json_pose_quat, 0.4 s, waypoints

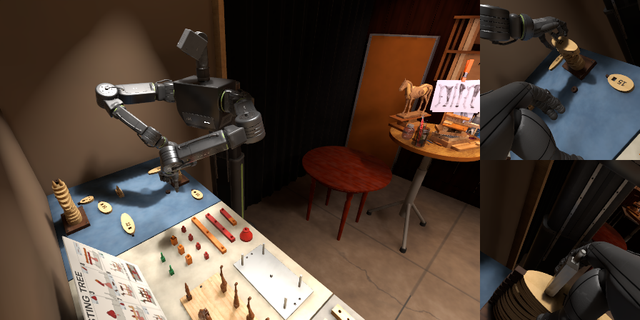R 237 -109 153, -11 -21 -97, -93 36 3, 52, tips 13 7 105, 20 71 105, 6 71 106, -8 34 55, -18 33 50. L 476 129 202, -1 0 -100, 50 87 0, 55, tips 13 -5 104, 20 -73 105, 5 -73 105, -8 -34 55, -18 -33 50. Base. Camera 1044 763 789, -75 -43 -51, -49 87 -2
{"right": {"position": [0.237, -0.109, 0.153], "rotation": [0.104, 0.564, -0.818, 0.056], "gripper": 0.052, "thumb": [0.013, 0.007, 0.105], "index": [0.020, 0.071, 0.105], "middle": [0.006, 0.071, 0.106], "ring": [-0.008, 0.034, 0.055], "little": [-0.018, 0.033, 0.050]}, "left": {"position": [0.476, 0.129, 0.202], "rotation": [0.004, -0.260, -0.966, -0.001], "gripper": 0.055, "thumb": [0.013, -0.005, 0.104], "index": [0.020, -0.073, 0.105], "middle": [0.005, -0.073, 0.105], "ring": [-0.008, -0.034, 0.055], "little": [-0.018, -0.033, 0.050]}, "base": [0.000, 0.000, 0.000]}

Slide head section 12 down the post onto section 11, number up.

{"right": {"position": [0.257, -0.056, 0.304], "rotation": [0.001, 0.566, -0.824, 0.000], "index": [0.020, 0.072, 0.105]}, "left": {"position": [0.475, 0.129, 0.202], "gripper": 0.056, "index": [0.020, -0.072, 0.105]}, "base": [0.000, 0.000, 0.001]}
